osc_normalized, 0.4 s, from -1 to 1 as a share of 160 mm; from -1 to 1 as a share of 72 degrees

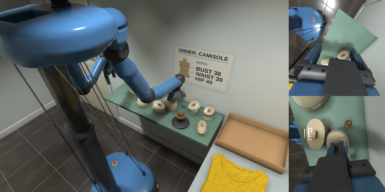R 537 -211 901, 1 37 -93, 100 -4 0, 15. L 406 280 1009, 4 -2 -100, 95 32 3, 94. Base. Camera -399 -753 1778, 60 51 -61, 59 -80 -10

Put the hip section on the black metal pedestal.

[-0.003, -0.045, 0.505, 0.005, 0.001, -0.043, 0.87, 0.000, 0.000, 0.000, 0.000, 0.000, 0.000, -1.00, 0.000, 0.000, 0.000]
